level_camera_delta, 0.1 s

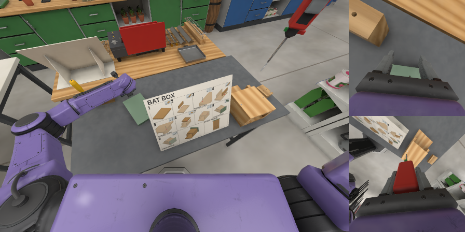R 346 111 387, 4 100 -3, 40 1 92, 46. L -306 576 506, -35 81 46, 80 0 61, 66. Base. Head 0 60. Camera 636, 0 87 50, 100 0 0

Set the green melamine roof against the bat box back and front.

R500499499500500500490 L506499499500508500500
